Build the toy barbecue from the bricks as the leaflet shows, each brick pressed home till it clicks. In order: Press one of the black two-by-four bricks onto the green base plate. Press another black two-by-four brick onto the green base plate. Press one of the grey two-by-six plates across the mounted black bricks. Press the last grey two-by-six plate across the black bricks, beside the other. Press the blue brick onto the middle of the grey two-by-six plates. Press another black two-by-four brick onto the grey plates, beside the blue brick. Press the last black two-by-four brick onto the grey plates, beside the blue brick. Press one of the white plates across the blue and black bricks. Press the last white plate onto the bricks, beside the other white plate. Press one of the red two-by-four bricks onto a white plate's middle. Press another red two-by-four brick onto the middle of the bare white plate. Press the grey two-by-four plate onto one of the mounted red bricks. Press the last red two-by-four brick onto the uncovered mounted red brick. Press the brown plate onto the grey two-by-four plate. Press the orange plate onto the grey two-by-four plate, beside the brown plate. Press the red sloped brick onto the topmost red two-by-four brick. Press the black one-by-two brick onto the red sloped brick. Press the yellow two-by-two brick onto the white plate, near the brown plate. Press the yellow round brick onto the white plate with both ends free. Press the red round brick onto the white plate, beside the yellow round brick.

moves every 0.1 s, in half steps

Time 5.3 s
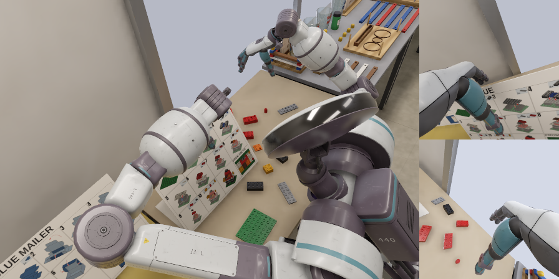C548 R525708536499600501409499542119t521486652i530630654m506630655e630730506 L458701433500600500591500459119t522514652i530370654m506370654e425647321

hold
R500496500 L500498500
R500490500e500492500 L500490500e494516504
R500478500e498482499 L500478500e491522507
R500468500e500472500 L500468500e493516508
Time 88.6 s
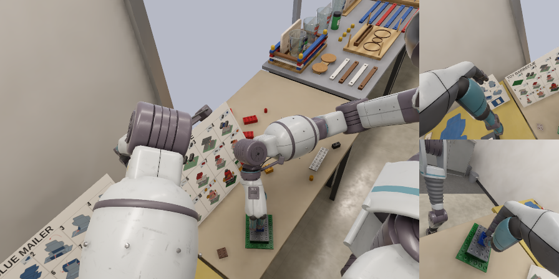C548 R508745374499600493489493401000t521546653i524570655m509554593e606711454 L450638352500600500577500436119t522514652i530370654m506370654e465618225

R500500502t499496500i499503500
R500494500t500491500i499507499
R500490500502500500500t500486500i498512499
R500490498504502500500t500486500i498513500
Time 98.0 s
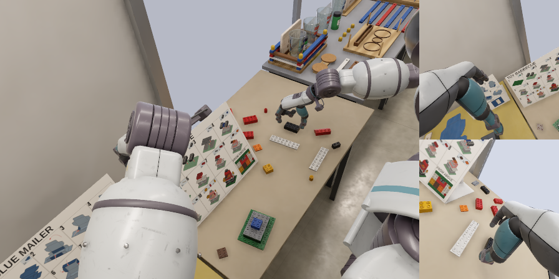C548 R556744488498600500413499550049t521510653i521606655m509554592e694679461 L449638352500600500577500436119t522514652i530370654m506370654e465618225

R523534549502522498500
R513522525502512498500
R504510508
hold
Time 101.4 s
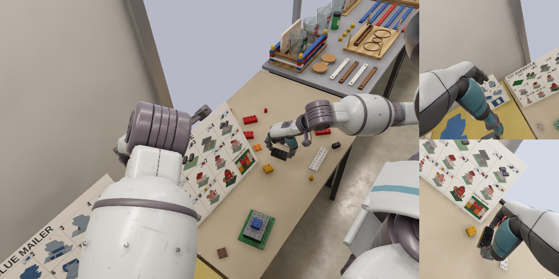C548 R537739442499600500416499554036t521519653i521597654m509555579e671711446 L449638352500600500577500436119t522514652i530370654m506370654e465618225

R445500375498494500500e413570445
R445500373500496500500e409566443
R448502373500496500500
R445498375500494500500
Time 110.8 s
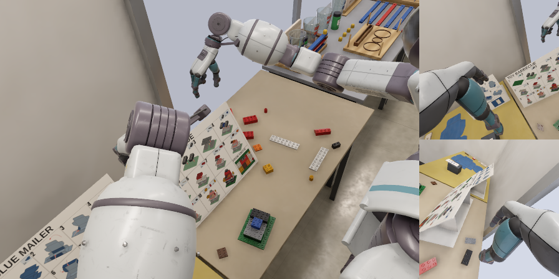C548 R471696498499600498419498441050t521510654i521606654m509554593e587676475 L449638353500600500577500436119t522514652i530370654m506370654e465618225

R502498498502500500500
hold
hold
R493542516500494500500
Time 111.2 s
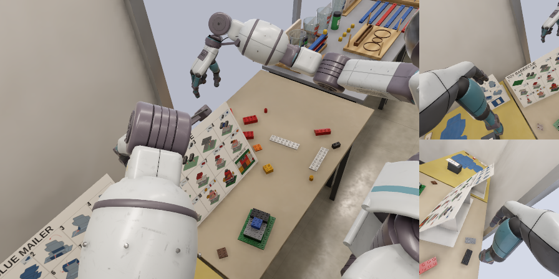C548 R471696498499600499420499440050t521510654i521606654m509554593e587676475 L449638352500600500577500436119t522514652i530370654m506370654e465618225

R488580529500490500500
R490608527500492500500
R493604516
R500604506
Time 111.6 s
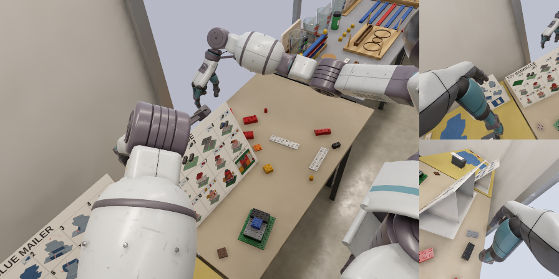C548 R470717503499600499423498437050t521510654i521606654m509554593e584679472 L449638352500600500577500436119t522514652i530370654m506370654e465618225

R502602500
R500596498
R500590498
R500580500
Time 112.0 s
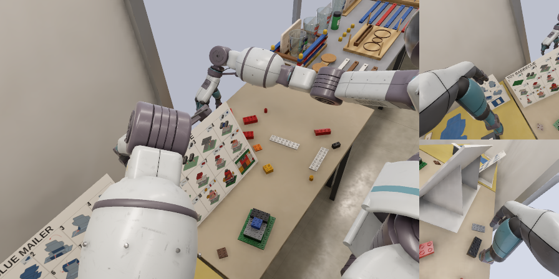C548 R470736503499600499422499437050t521510654i521606654m509554593e583685468 L449638352500600500577500436119t522514652i530370654m506370654e465618225

R500570500
R500556500
R500544500
R500528502
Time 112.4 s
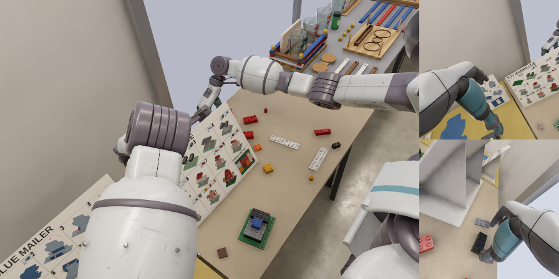C548 R470746503499600499422499437050t521510654i521606654m509554593e582687465 L449637352500600500577500436119t522514652i530370654m506370654e465618225

R500520500
R500510500
R500506498
hold
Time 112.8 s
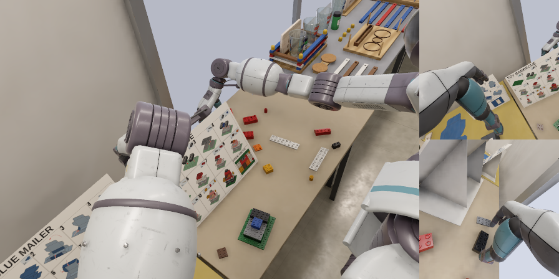C548 R470749503499600499422499437050t521510654i521606654m509554593e581688464 L449638352500600500577500436119t522514652i530370654m506370654e465618225

hold
hold
R502506502
R502516502
R504522502
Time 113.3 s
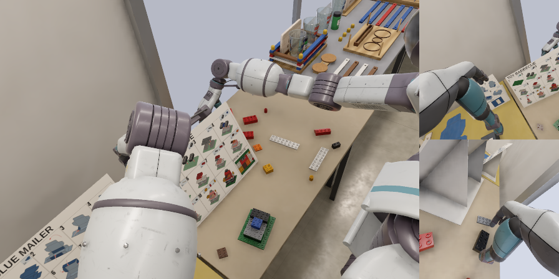C548 R470750503499600499422499437050t521510654i521606654m509554593e581688464 L449638352500600500577500436119t522514652i530370654m506370654e465618225

R504524500500502500500
R504522502500504500500
R504520500i500498500
R502514500t500504500i500495500
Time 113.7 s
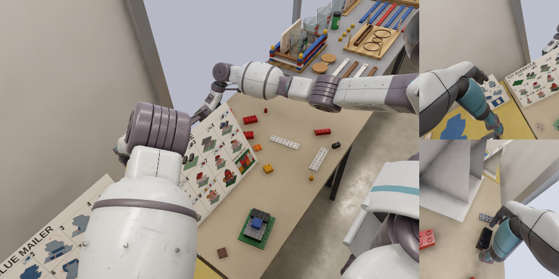C548 R471754503499600499421499438049t521510654i521606654m509554593e581689463 L449638352500600500577500436119t522514652i530370654m506370654e465618225

R500510500i500495500
R500506500i500495500
Rt500503500i500495500
Rt500503500i500495500
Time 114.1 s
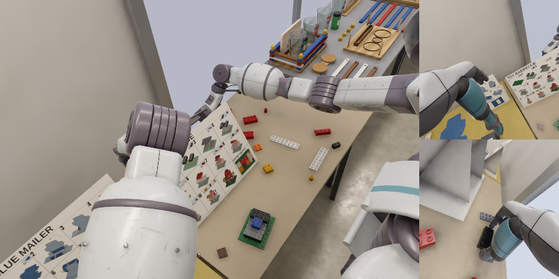C548 R471756503499600499421499438042t521514654i521600655m509554593e581690463 L449638352500600500577500436119t522514652i530370654m506370654e465618225

Rt500504500i500495500
Ri500495500
hold
Rt501510499i501490499m500500497
R500498500t501518498i502484498m500499496
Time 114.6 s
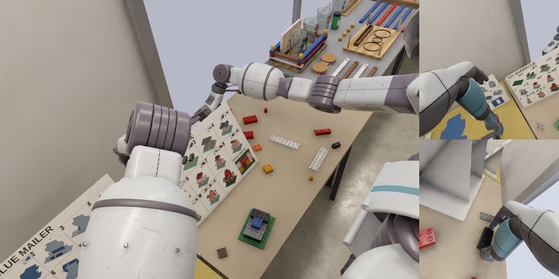C548 R471756503499600499421499438039t521516654i521596655m509554592e581690463 L449638352500600500577500436119t522514652i530370654m506370654e465618225

R500496500t501519497i502482497
R500486500t501520497i503480497m500500496
R500472500m500500496
R500450500i503479497m500500496
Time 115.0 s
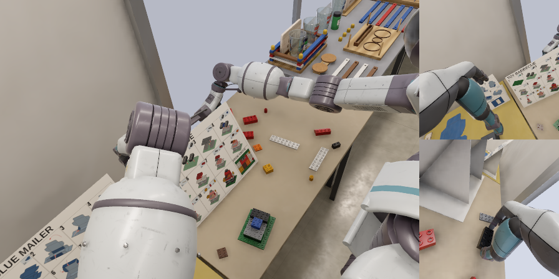C548 R471753503499600499421499438036t521518653i522595655m509554587e582690464 L449638352500600500577500436119t522514652i530370654m506370654e465618225

R500430500m500500496
R500412500e515478525
R500402500m500500496
R500398502
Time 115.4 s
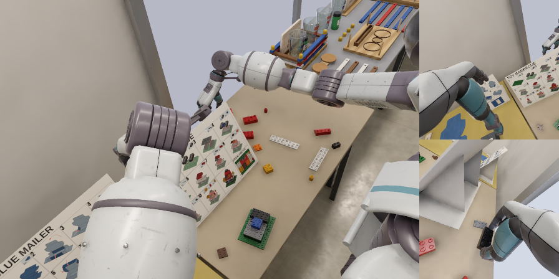C548 R471737503499600500421499438036t521517653i522595655m509554583e585686468 L449637352500600500577500436119t522514652i530370654m506370654e465618225

R498396500m500501497
R500394500
R500396498
R500398492498502500500t502520497m500502498
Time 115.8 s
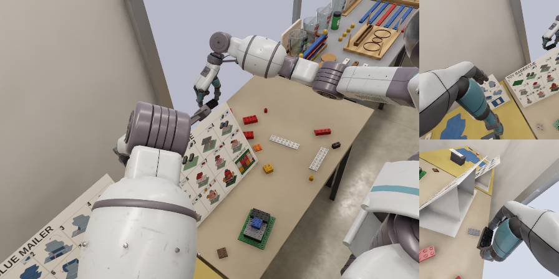C548 R471716503499600500421499438037t521517653i522595655m509555580e586680472 L449638352500600500577500436119t522514652i530370654m506370654e465618225

R503396480498506500500
R508396462500510500500
R515396443500514500500
R519398421498518498500e531500514
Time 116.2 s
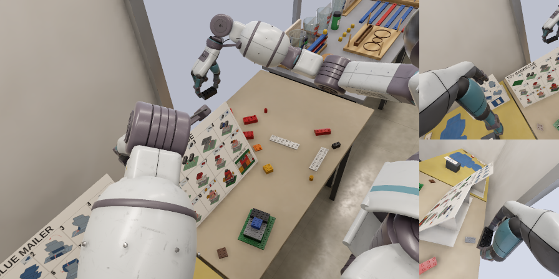C548 R472695496498600500418498443038t521517653i522595655m509556578e589678474 L449638352500600500577500436119t522514652i530370654m506370654e465618225

R523398409498522498500e529502512
R524402401498524500500
R524416399498524500500
R524434399498524500500
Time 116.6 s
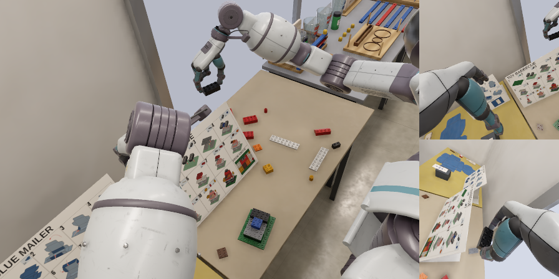C548 R477675477498600500410498457038t521517653i522595655m509556578e594679476 L449638352500600500577500436119t522514652i530370654m506370654e465618225

R524454399498526498500
R524474397498526498500
R524488397498524500500
R524498399498524500500
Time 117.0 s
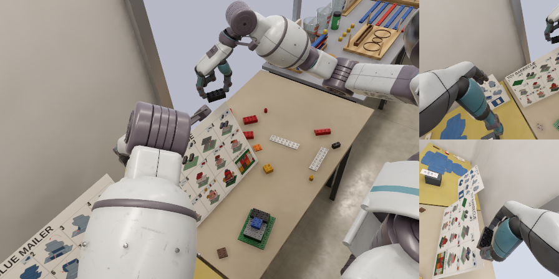C548 R482669459499600500404499472038t521517653i522595655m509556578e596682475 L449638352500600500577500436119t522514652i530370654m506370654e465618225

R524504399498524500500
R524508399500524500500
R524518399500524498500
R524526399498524498500
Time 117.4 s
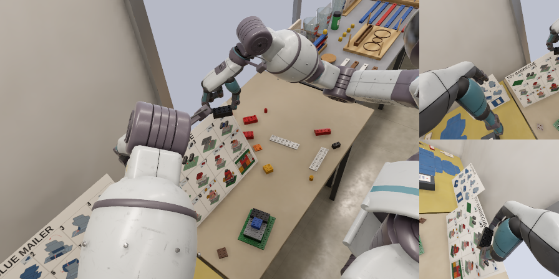C548 R487670437498600500400498491038t521517653i522595655m509556578e596688471 L449638352500600500577500436119t522514652i530370654m506370654e465618225

R524538397498524498500
R524552397500524500500
R524564399500524500500
R524576399500524498500
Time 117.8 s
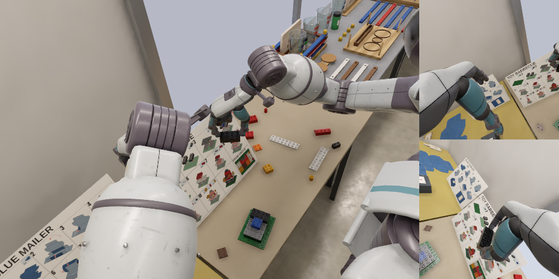C548 R492680416499600499400499509038t521517653i522595655m509556578e594697463 L449638352500600500577500436119t522514652i530370654m506370654e465618225

R524586399500526500500
R524594397500526500500
R526600397500524500500
R526602397500524500500
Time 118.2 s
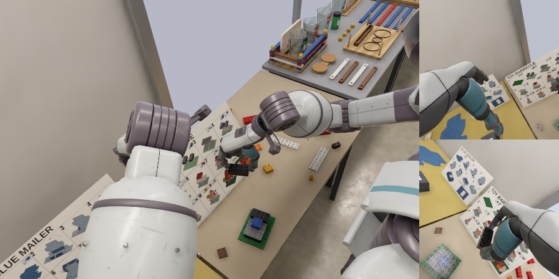C548 R497698396499600499404499526038t521517653i522595655m509556578e595710450 L449638352500600500577500436119t522514652i530370654m506370654e465618225

R526604399500524500500
R524604405500522500500
R521604417500520500500
R516582441500516500500
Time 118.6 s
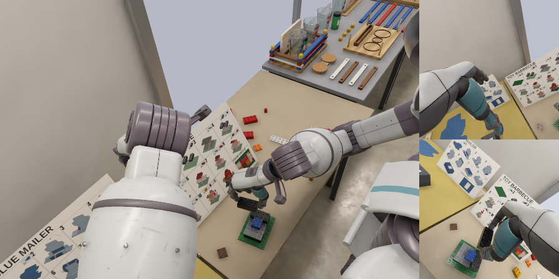C548 R501719377499600499409499542038t521517653i522595655m509556578e600722435 L449637352500600500577500436119t522514652i530370654m506370654e465618225

R508542470
R500510494
hold
hold
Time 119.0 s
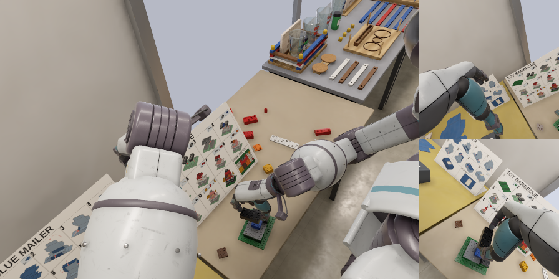C548 R502725373498600499411499545038t521517653i522595655m509556578e601725431 L449637352500600500577500436119t522514652i530370654m506370654e465618225

R503534488500502498500e514506495
R505566478500504500500e529512488
R507582480500504500500e539516488
R502570492e536512494
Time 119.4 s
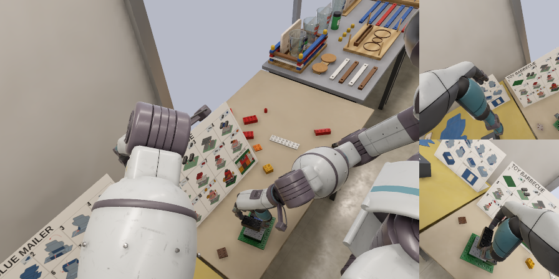C548 R503735370499600499412499547038t521517653i522595655m509556578e606727429 L449638352500600500577500436119t522514652i530370654m506370654e465618225

R500556500e528506498
R500544500e522504501
R502532500
R500520500
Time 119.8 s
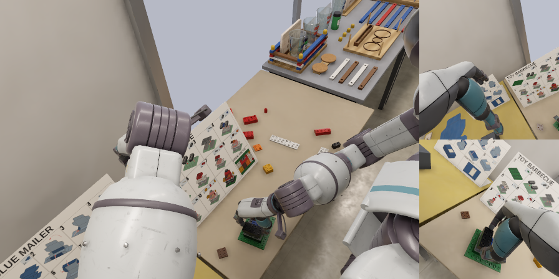C548 R503745370499600499412499547038t521517653i522595655m509556578e611728429 L449638352500600500577500436119t522514652i530370654m506370654e465618225

R500508500
R500504500
hold
hold
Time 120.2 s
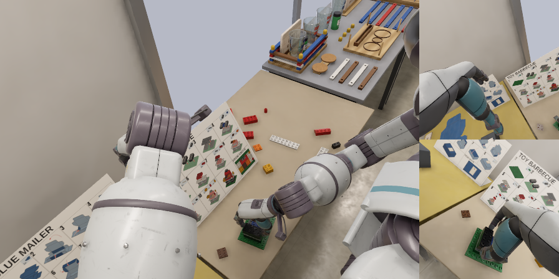C548 R503746370499600499412499547038t521517653i522595655m509556578e612728429 L449638352500600500577500436119t522514652i530370654m506370654e465618225

hold
R502500500502500502500
R506500500504498504500
hold
R502502500
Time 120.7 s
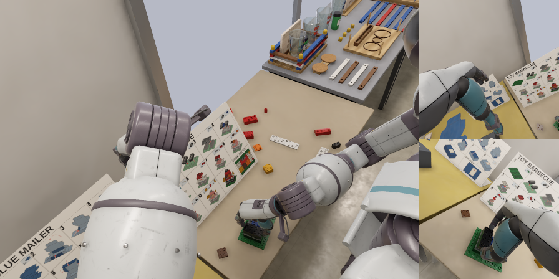C548 R504746370497600501411497546038t521517653i522595655m509556578e613728430 L449638352500600500577500436119t522514652i530370654m506370654e465618225

R500504500
R500506500
R500506500
hold
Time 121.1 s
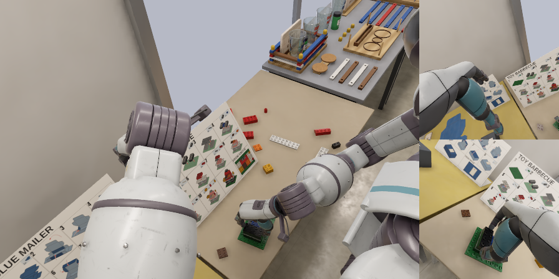C548 R504747370497600501411497546038t522517653i522595655m509556578e613728430 L449638352500600500577500436119t522514652i530370654m506370654e465618225

R500504500
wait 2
R500510500t502524497i503476495m500499501
R500516500t503535493i505466491
R500520500t503536492i505464490
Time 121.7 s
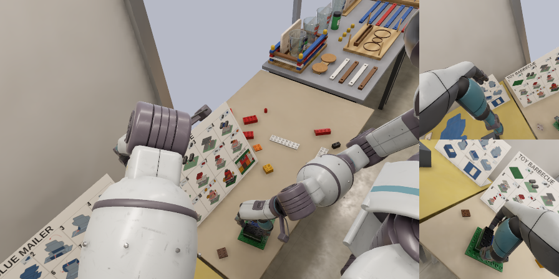C548 R504747370496600501411496546037t521517653i521594655m509556579e613728430 L450637352500600500577500436119t522514652i530370654m506370654e465618225

R500526500500500500500t503537492
R500530500
R500532500
R502530500
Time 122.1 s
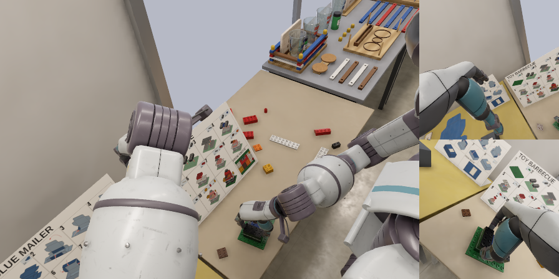C548 R504749370496600501411496546037t521517653i521594654m509555579e614729429 L450637352500600500577500436119t522514652i530370654m506370654e465618225

hold
hold
R502518500
R502510502t502528495i504473494
R500504502t500509499i501490499e498496506
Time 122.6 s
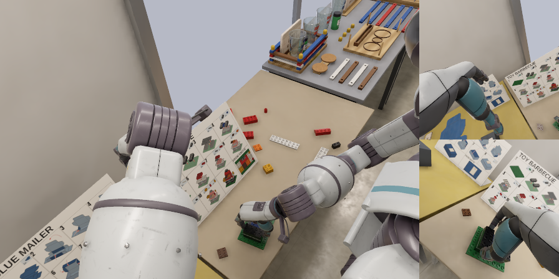C548 R504749370496600501411496546037t521517653i521594654m509555579e614729429 L450638352500600500577500436119t522514652i530370654m506370654e465618225

R500498500t500499500i500499500
R502496500i500501500
Rt500500499
Rt500501500i500501500
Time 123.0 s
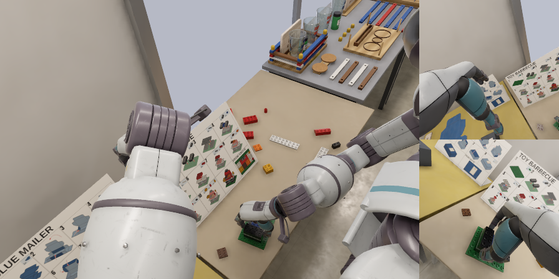C548 R504748370496600501411496546041t521515653i521597654m509555579e614728430 L449637352500600500577500436119t522514652i530370654m506370654e465618225

R498496500t500498500i500502500
R498492500t500495500i500507500m500499504
R500488500t500494500i500509500m500499508
R500486500t500497500i500506500m500498509
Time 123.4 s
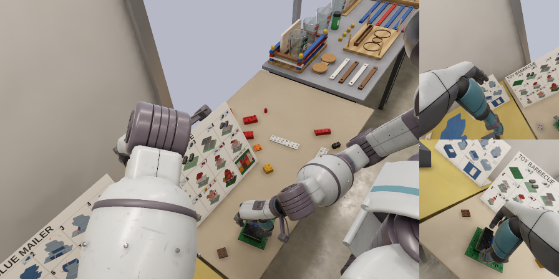C548 R504747370496600501411496546047t521511653i521603654m509554583e613728430 L449637352500600500577500436119t522514652i530370654m506370654e465618225

R500486500t500500501m500500508
Rm500500506
hold
hold
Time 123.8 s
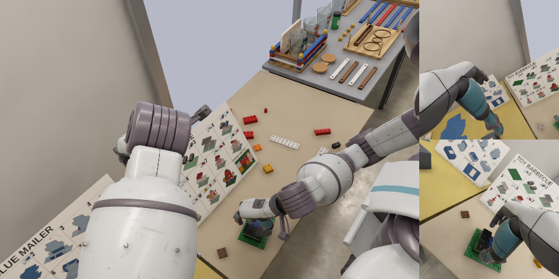C548 R504745370496600501411496546048t521511654i521605654m509554592e613728430 L449637352500600500577500436119t522514652i530370654m506370654e465618225

hold
Ri500501501
Rt500495500i500507501
Rt500486500i500515500m499501501
Rt500479499i500519498
Rt501481498i501517497
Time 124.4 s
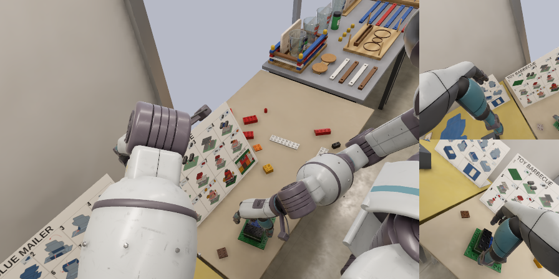C548 R504745370496600501411496546069t521498654i521620655m508554593e613728430 L449637352500600500577500436119t522514652i530370654m506370654e465618225

hold
hold
hold
Rt500499500
hold
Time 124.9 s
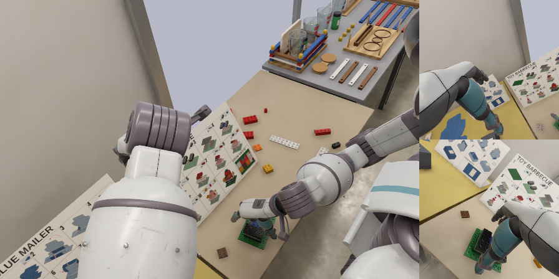C548 R504745370496600501411496546085t522486652i522629652m508555593e613728430 L449637352500600500577500436119t522514652i530370654m506370654e465618225

hold
R502492504500498500500t500507501i500490502
R505486512500496500500t500510501i500487502
R512488533500488500500t500513501i500485501
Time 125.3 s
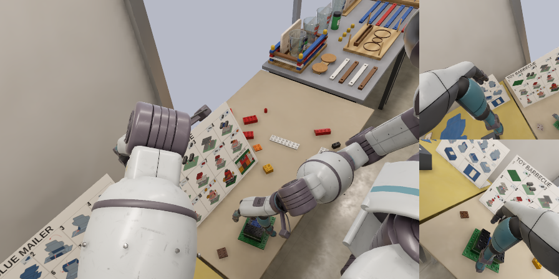C548 R504743372496600501410496544073t522493653i522619654m508555593e613728431 L449638352500600500577500436119t522514652i530370654m506370654e465618225

R523496553500480500500t499511501i499488501e544466571
R533500580498468498500i499489500e570444604
R542500601498460498500t500503499i500489497e589422622
R545500613498456498500t500501498i501489491e603404626
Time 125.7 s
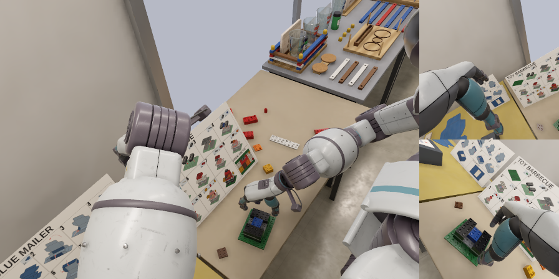C548 R511743388497600501403497522056t521503654i522603653m508555593e625718449 L449638352500600500577500436119t522514652i530370654m506370654e465618225

R547502615498454500500t500504499i502490486e605390620
R547502615498454498500t500508500i503491484e604380610
R547502617498454498500t500508499i501497492e596374596
R547498619498454498500t501510493i501497495e587372583
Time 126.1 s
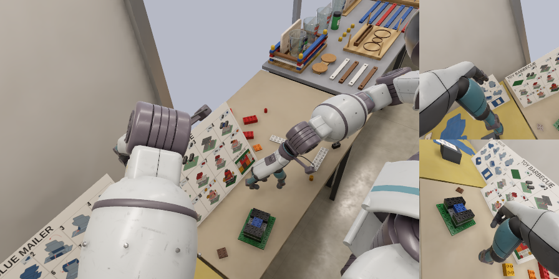C548 R520743411498600501400498491043t522511653i524593637m508555593e644695470 L449637352500600500577500436119t522514652i530370654m506370654e465618225

R549500617496454498500t502511485e578374569
R547500617496454498500t502511481
R545498619498454500500t501509489i500501499
R547502617498454500500t500504501i501494498m501500498
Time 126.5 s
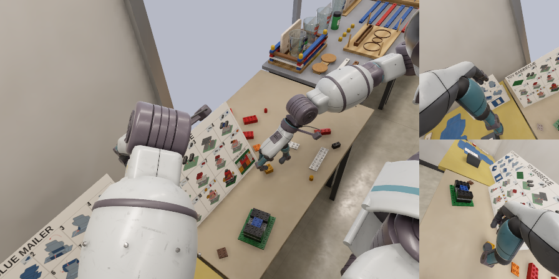C548 R530743434499600500409499460028t524524636i525592635m508555593e658672482 L449638352500600500577500436119t522514652i530370654m506370654e465618225

R547502617498454498500t500499501i500499500m501500500
R545508617498454498500t500501496
R545518615498454498500t500503496i500498500m500500499
R547534613498454498500t500499497i500501500m499500500
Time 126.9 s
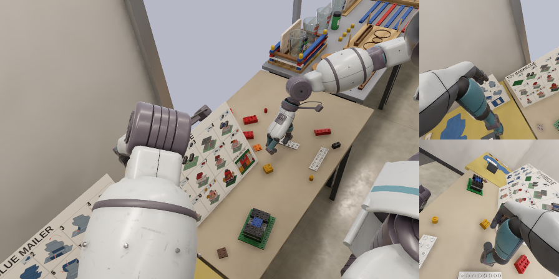C548 R539746457499600500426499433025t524526634i525588635m509555592e664661485 L449638352500600500577500436119t522514652i530370654m506370654e465618225

R544544607500456498500t500498500
R537548592500464498500t501500499
R528542572500472498500m500500501
R517530543500482498500
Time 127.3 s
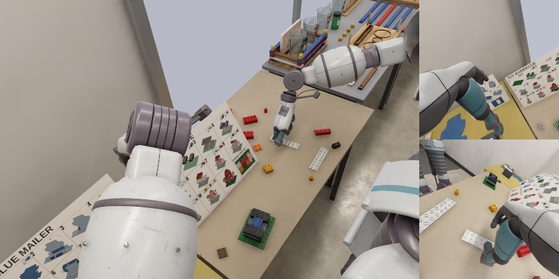C548 R546754474499600499443499418026t524526634i525590635m508555593e662663485 L449638352500600500577500436119t522514652i530370654m506370654e465618225

R509516523502490498500
R504506508
hold
hold
hold
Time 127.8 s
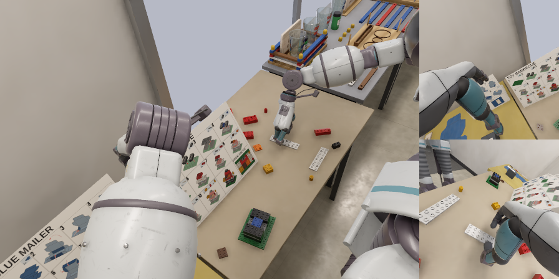C548 R547755476500600500445500416026t525526633i525590635m508555593e661664485 L449638352500600500577500436119t522514652i530370654m506370654e465618225

R498508500
R500516498e494502502
R500524498500502500500e496504502
R500524500500504500500e496506500
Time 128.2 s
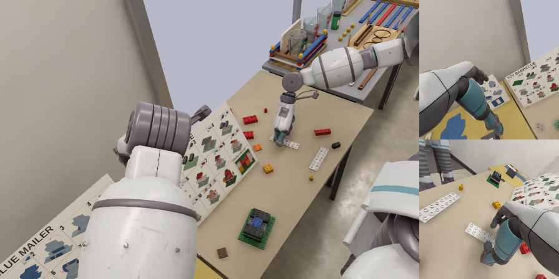C548 R547758475500600500445500416026t525526633i525590635m508555593e661664485 L449638352500600500577500436119t522514652i530370654m506370654e465618225

R500524500500504500500
R498520500
R500518500
R500512500
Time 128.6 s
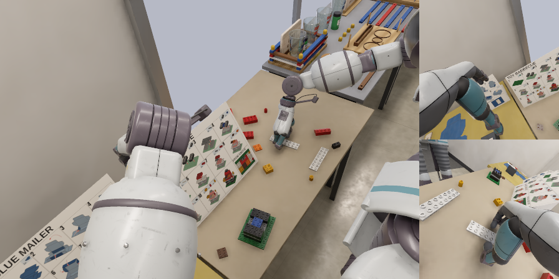C548 R547763475500600500444500417026t525526633i525590635m508555593e660666484 L449638352500600500577500436119t522514652i530370654m506370654e465618225

hold
R500502500
Rt500502500i500499501
Rt499505500i500496501
hold
